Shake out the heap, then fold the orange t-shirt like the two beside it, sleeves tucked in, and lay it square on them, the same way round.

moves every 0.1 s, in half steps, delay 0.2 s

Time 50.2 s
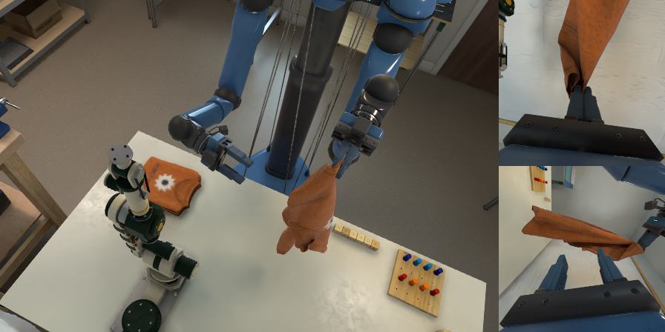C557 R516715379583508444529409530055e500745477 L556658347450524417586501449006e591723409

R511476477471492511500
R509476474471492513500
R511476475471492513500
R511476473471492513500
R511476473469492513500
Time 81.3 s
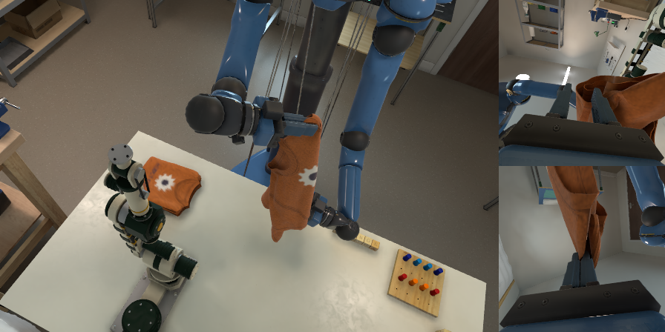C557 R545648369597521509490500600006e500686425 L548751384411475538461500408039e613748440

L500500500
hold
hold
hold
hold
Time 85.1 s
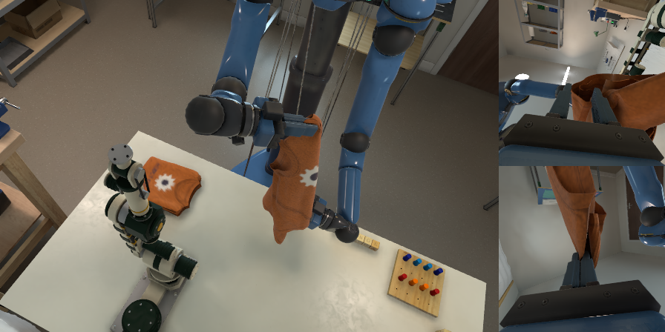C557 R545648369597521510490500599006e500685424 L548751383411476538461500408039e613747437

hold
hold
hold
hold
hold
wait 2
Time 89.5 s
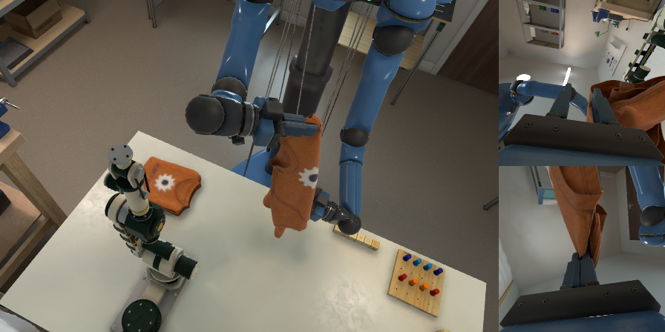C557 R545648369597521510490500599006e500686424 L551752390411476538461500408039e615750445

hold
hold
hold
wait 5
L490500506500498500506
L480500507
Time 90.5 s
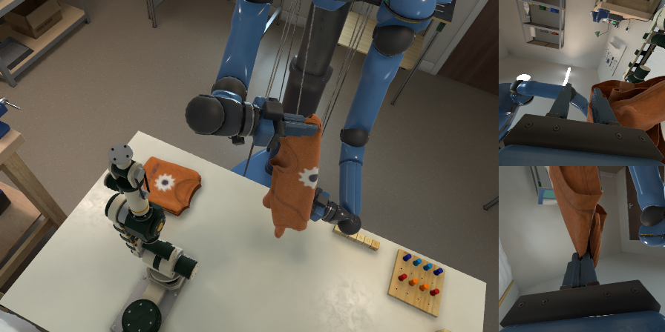C557 R545648369597521510490500599006e500686424 L551752390411476538461500408039e615750445

L478502507
L480502503
L486500497
L492498490
L495498482
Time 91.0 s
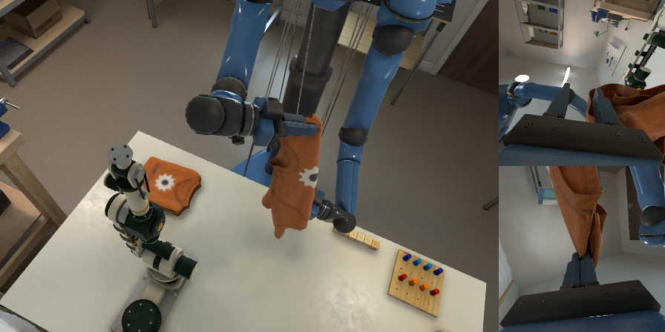C557 R545648369597521510490500599006e500686424 L547753391410476537462500408045e613750446

L493498478
L491498478
L491496478
L495498488
L498498496
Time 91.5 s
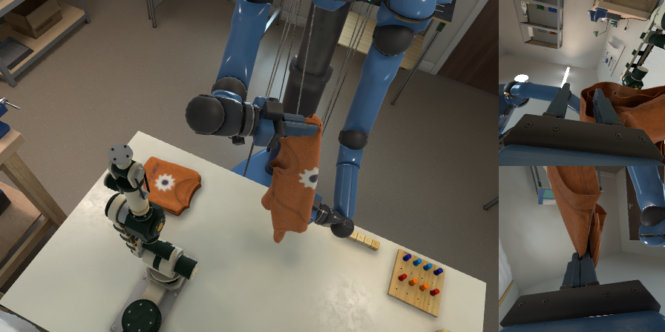C557 R545648369597521510490500599006e500686424 L545752386411475537462500408045e612748441

hold
hold
L500500502
hold
hold
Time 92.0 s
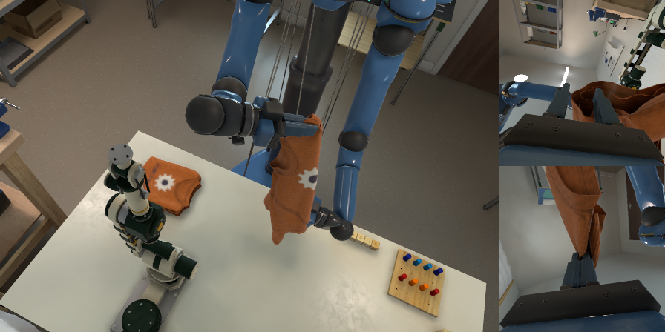C557 R545648369597521510490500599006e500686424 L544752385410476537462500408045e612747439

hold
hold
hold
hold
hold
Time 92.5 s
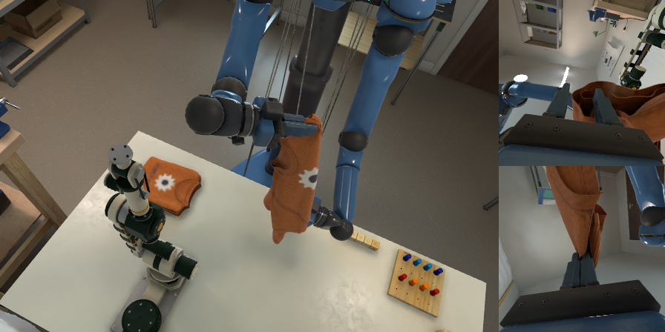C557 R545648369597521510490500599006e500686424 L544752385410476537462500408045e612747439

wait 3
L498500498500500500521
L496500494
L496500494
L496500494500502500500
L494498492
L494498494
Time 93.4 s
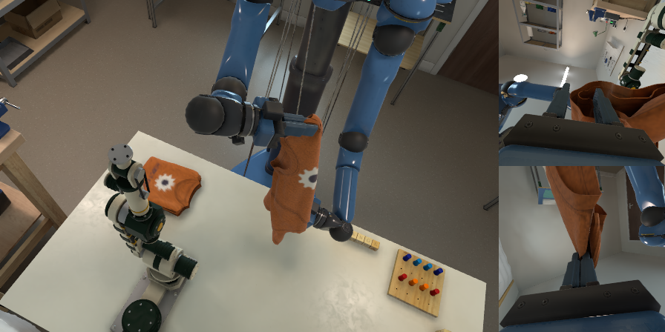C557 R545648369597521510490500599006e500686424 L543752384410476537462500408045e611747438

L498500498
hold
hold
hold
hold
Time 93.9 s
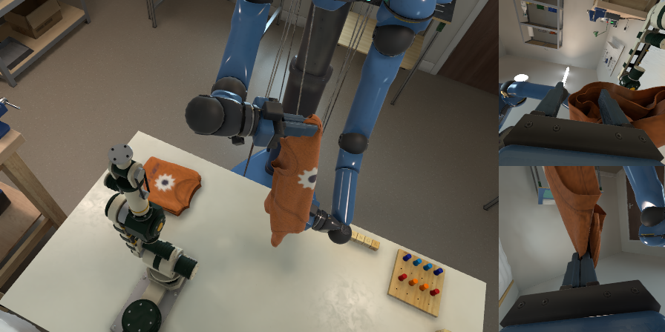C557 R545648369597521510490500599006e500686424 L542752382411475538461500408066e611746436

hold
hold
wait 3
L500490500
L500482500
L500478500
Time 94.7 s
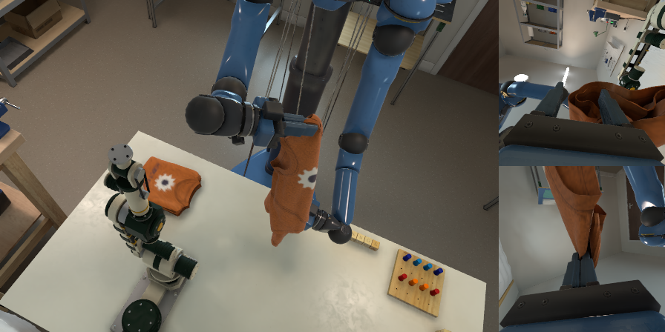C557 R545648369597521510490500599006e500686424 L542752382411476538461500408066e611746436

L500476502
L500476502
L500476500500500498500
L500478500
L500480500
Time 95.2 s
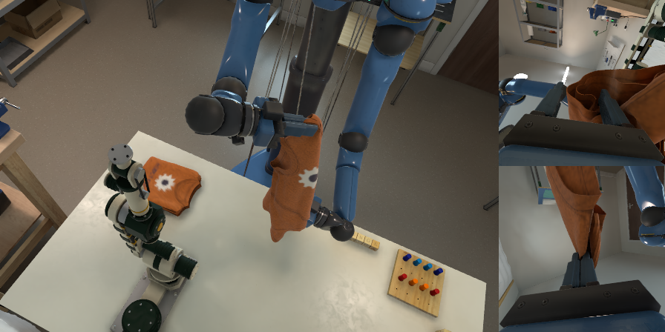C557 R545648369597521510490500599006e500686424 L542746382411476538461500408066e611746437

L500488500
hold
hold
hold
hold
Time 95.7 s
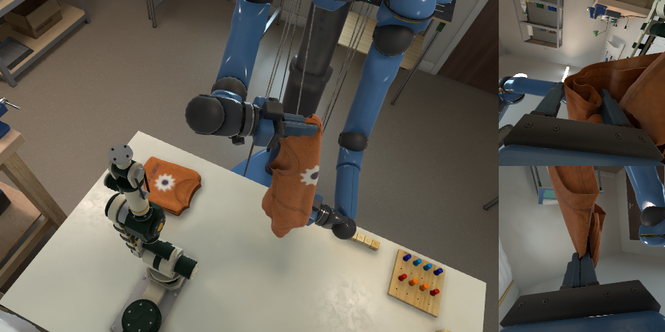C557 R545648369597520510490500599006e500686424 L542743382411476538461501408066e611747438

hold
hold
hold
hold
hold
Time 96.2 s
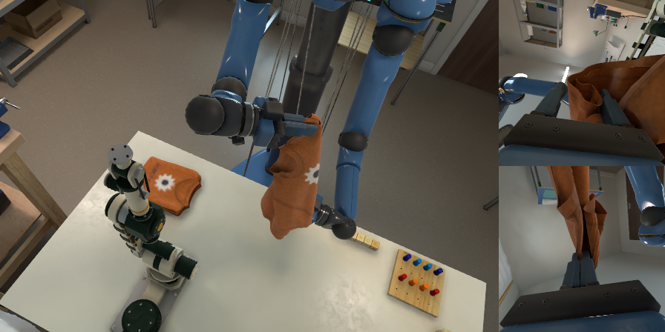C557 R545648369597520510490500599006e500685424 L542743382411476538461501408066e611747438

hold
hold
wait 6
L498500502498500500488
L498502502500500500477
L498502502500500500500
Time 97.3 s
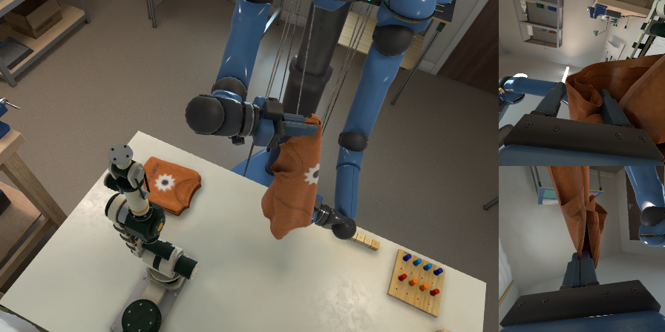C557 R545648369597521510490500599006e500686424 L542743382411476538461500408066e611747438

hold
hold
hold
hold
L500498500500500500490
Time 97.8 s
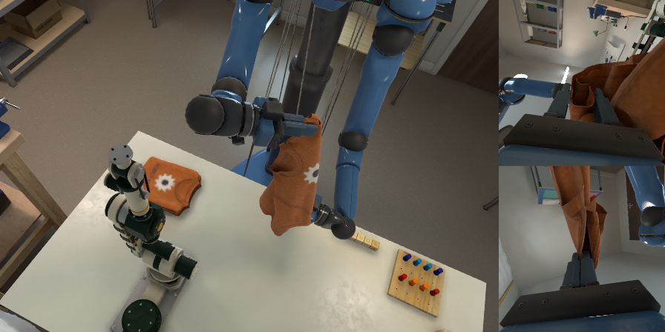C557 R545648369597521510490500599006e500686424 L542743382411477538461500408043e611747438

hold
L500500500500500500497
hold
hold
L500498502500500500490
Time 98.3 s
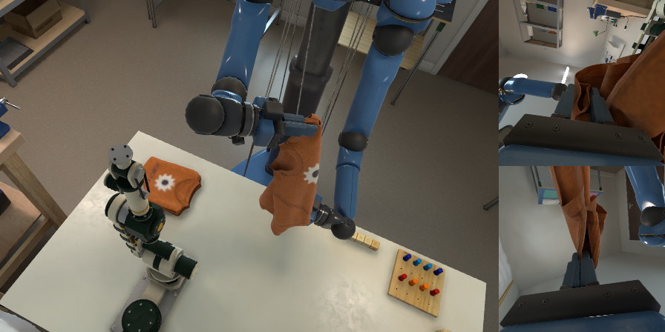C557 R545648369597521510490500599006e500686424 L542743382411477538461500408030e611747438

hold
hold
hold
L500500500500500500490
hold
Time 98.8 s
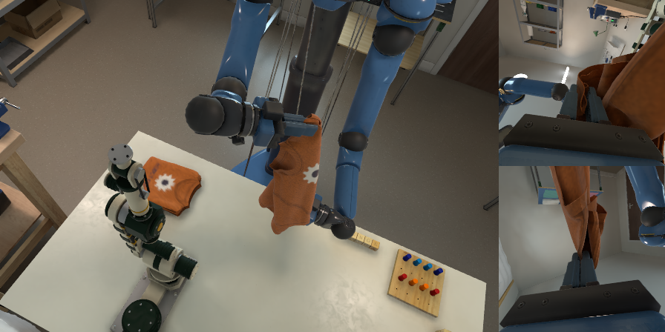C557 R545648369597521510490500599006e500686424 L542743382411477538461500408020e611747438

L500500500500500500497
hold
hold
hold
hold
hold
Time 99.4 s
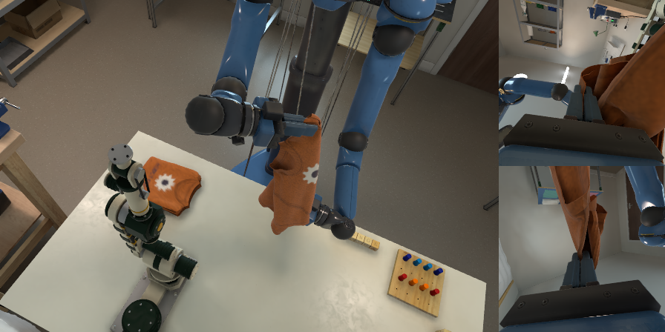C557 R545648369597520510490500599006e500685424 L542743382411477538461500408007e611747438

hold
hold
hold
hold
hold
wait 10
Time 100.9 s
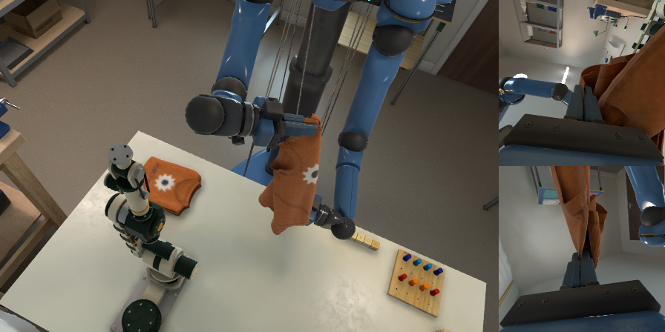C557 R545648369597521510490500599006e500686424 L542743382411477538461500408007e611747438

hold
hold
hold
L502498502
hold
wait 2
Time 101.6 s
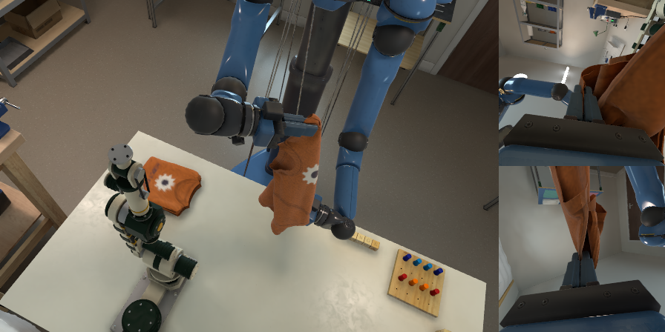C557 R545648369597521510490500599006e500686424 L542743382411477538461500408007e611747438

hold
hold
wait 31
R488502507498504502500 L510500496494496498500
R475506513496508502500 L520500493490492494500
R469510517496510502500 L524498493490492490500
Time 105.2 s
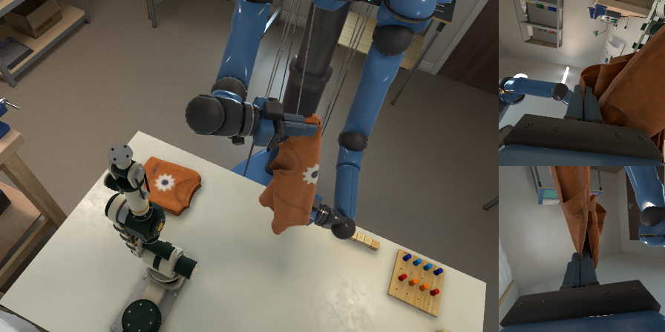C557 R545648369597521510490500599006e500686424 L542743382411477538461500408007e611747438

R469510519496510504500 L524498493488492489500
R465512520496510504500 L526496491486490489500
R465514520494508504500 L529496489487488487500
R463518520494510506500 L531494487485488487500
R461520520494512506500 L533492488485488487500
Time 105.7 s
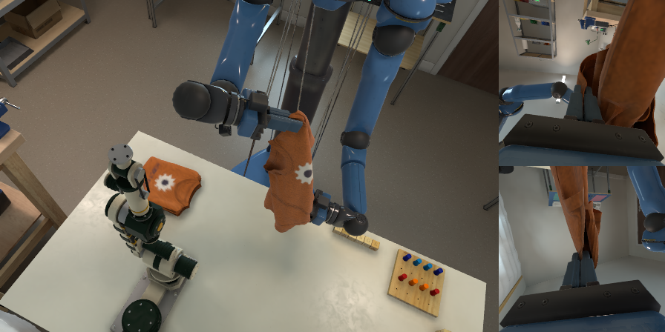C557 R537651373597524500499504600006e495693428 L548743380406488532468493405007e614748440

R461522522494514506500 L531490489485488485500
R461524524494514506500 L531488489483488485500
R459528524494514506500 L531484487483488485500
R459530524492516506500 L531484487483486485500
R461532522492514506500 L531482487483486485500
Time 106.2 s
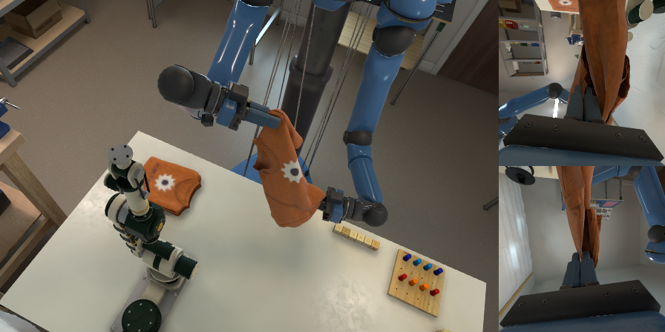C557 R527657379595528486511511599006e489702434 L557741376402505521478482404007e617749443

R463534524492514506500 L531480487481486485500
R463534524492514506500 L531476487481486483500
R463536524492516506500 L531474487481484483500
R465538524492516506500 L529474487481484483500
R465540524494516506500 L527474489481486485500
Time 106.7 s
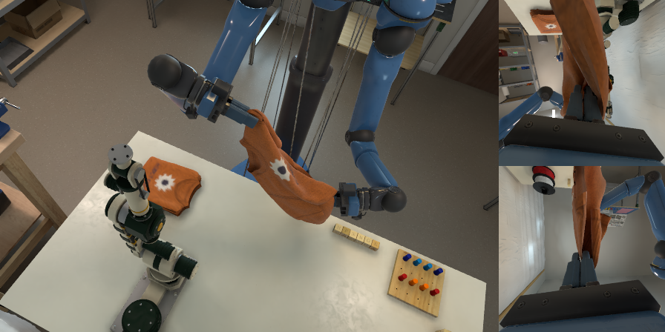C557 R515666385590531470525519595006e483713443 L566736373403523506487469406007e619750445

R467540522494516506500 L525470489481486485500
R469542523492514506500 L523470489481486483500
R471542521492514508500 L523468489483486483500
R473542521494514506500 L521468489483486485500
R475544519494514506500 L518468491483486485500
